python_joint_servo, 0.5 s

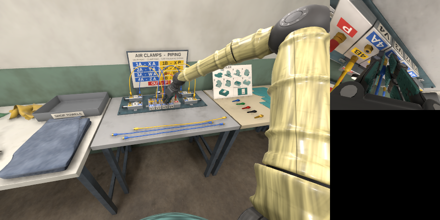R joints 141 33 20 99 -46 -27 -1, 863 -279 75, 44 23 -87, -45 89 1, 13. Torso joints 443. Base. Head -18 34. Camera 135 -29 509, 78 -26 -57, -32 -95 0
arm.servo_j([2.463, 0.578, 0.357, 1.732, -0.803, -0.479, -0.016])
arm.gripper.move(0.013)
torso.move(0.443)
base.move(0.000, 0.000, 0.000)
head.move(-0.321, 0.601)

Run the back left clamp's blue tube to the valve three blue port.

arm.servo_j([2.464, 0.579, 0.357, 1.733, -0.802, -0.481, -0.016])
arm.gripper.move(0.027)
